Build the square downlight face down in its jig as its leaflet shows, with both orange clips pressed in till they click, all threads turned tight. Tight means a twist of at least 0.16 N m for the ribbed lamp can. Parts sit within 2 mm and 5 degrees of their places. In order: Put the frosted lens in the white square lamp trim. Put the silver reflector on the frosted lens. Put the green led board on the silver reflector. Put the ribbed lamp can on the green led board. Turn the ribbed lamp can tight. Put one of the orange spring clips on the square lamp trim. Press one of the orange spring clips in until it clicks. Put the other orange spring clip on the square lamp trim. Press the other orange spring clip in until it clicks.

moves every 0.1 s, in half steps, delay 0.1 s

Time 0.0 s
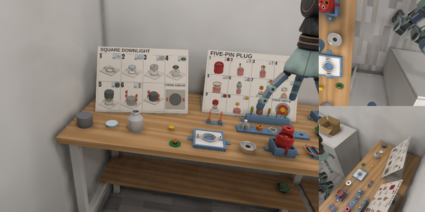C525 R590563386500600500450500413142t500418647i571541647m429541647e586469304

hold
B502498499
B506494497
B512488495
B518482493
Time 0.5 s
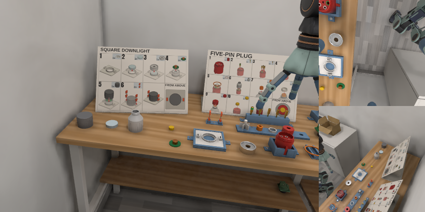C525 R590562387500600500450500414142t500418647i571541647m429541647e586469306

B524477490
B528473488
B531469486
B533466485
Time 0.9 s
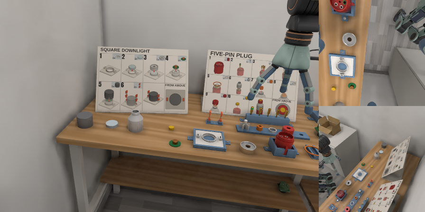C525 R589563402500600500447500415142t500418647i571541647m429541647e583469319

B535465485
B536464485
B535464485
B533467485
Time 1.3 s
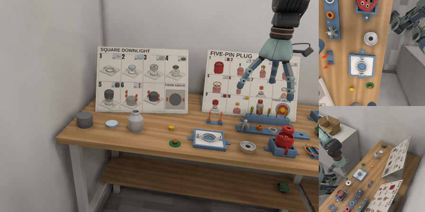C525 R589563427500600500443500418142t500418647i571541647m429541647e578469346

B531470486
B528473488
B523477490
B518481492
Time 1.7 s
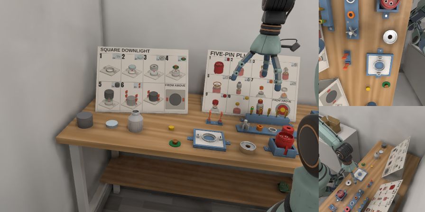C525 R589563443500600500439500420142t500418647i571541647m429541647e576469363

B512487495
B507493497
hold
hold
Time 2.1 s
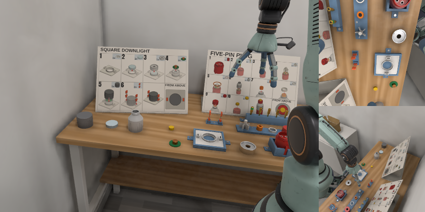C525 R590563448500600500439500421142t500418647i571541647m429541647e576469368

hold
hold
hold
hold
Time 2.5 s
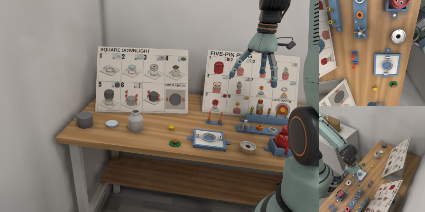C525 R590563448500600500439500421142t500418647i571541647m429541647e576469368

hold
R487502501t500512500i490494500m510494500
R470506503
R450512505500502500500t500511500i491495500m509495500
R431516505500504500500t500507499i491495499m509495499
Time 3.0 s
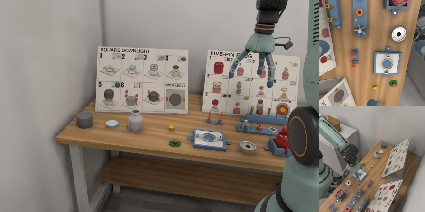C525 R586564448500600500438500421126t500429647i562535647m438535647e575469368

R412520507500508500500t500506500i491495500m509495500
R401522510500510500500t500505500i491495500m509495500
R395524511500512502500t500506500i490494500m510494500
R393526510500514502500t500507500i490494500m510494500
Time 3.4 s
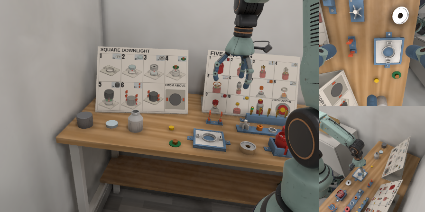C525 R566568450501600500434501425107t500436647i552530647m448530647e572470372

R393524510502514502500t500508500i490494500m510494500
R395524509502514502500t500508500i490494500m510494500
R395524509500514502500t500508500i490494500m510494500
R395524511500514502500t500508500i496498500m504498500
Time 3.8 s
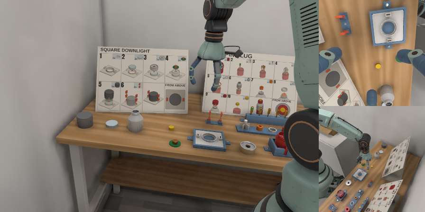C525 R543573452501600500426501433082t500446647i540523647m460523647e566474378

R395524511500514502500t500508500i496498500m504498500
R393524510500512502500t500511500
R393526510502512502500t500510498i484491496m516491496
R395526511502514502500t500504500i499499500m501499500
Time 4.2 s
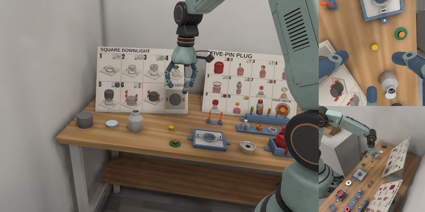C525 R520578454501600500420500440067t500457647i535520647m465520647e556480386

R395524511500514502500t500511498i488493497m512493497
R395524511500514500500t500500501i506504501m494504501
R393524510502514500500i505503501m495503501
R395524511502512502500
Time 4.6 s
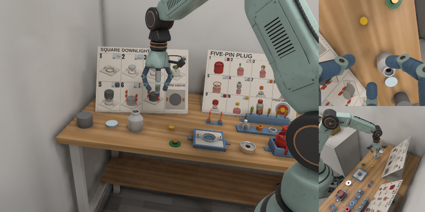C525 R497584456501600500414501449052t500464646i528516646m472516646e544490393

R397524509500512502500
R395526511500514502500
R397530511502514502500
R401534510502512502500
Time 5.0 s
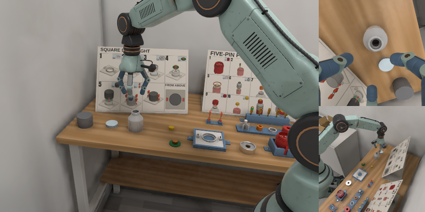C525 R474589458501600500409501458062t500461647i534520647m466519647e531506399

R421546506500510502500
R441558505500508502500
R470556505
R489546502
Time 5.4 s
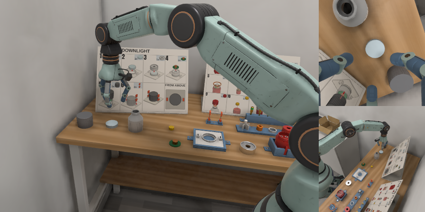C525 R459598459500600499407500464062t500461647i534520647m466520647e523520402

R498532500502500500500
R500518500
R500508500
hold
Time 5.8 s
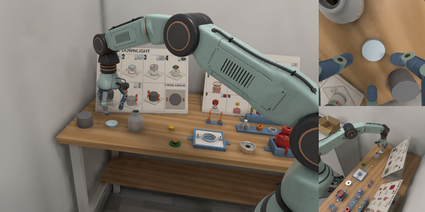C525 R458606459500600500407500464062t500461647i534520647m466520647e521523403

hold
hold
R500512498
R503526497
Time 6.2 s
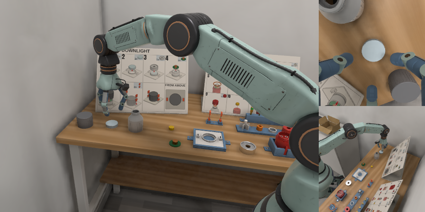C525 R458607459500600500407500464062t500461647i534520647m466520647e521523403

R504544493
R504554491
R504550493
R501540496
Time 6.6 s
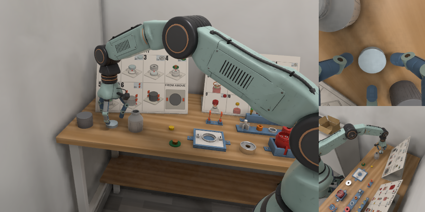C525 R458616457500600500407500464062t500461647i534520647m466520647e521525403

R500526498
R500512500
R500504500
hold
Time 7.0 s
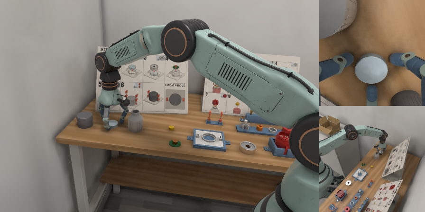C525 R458621457500600500407500464062t500461647i534520647m466520647e520527404

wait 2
Rt500505500i495497500m505497500
R502498500
Rt500505500
Rt500505500i495497500m505497500
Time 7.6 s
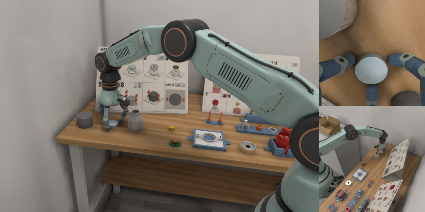C525 R459621457500600500407500464055t500464647i531518647m469518647e520527404

Rt500505500i495497500m505497500
Rt500505500
Rt500501499i498499499m502499499
Rt500506498i492495497m508495497
Rt500511496i486492494m514492494
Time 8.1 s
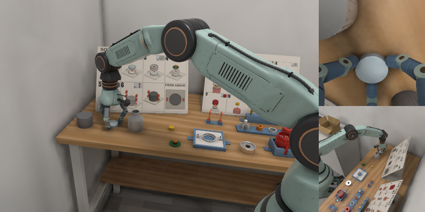C525 R459621457500600500407500464047t500468647i527516647m473516647e520527404

Rt500514495i483490493m517490493
hold
hold
R500496500
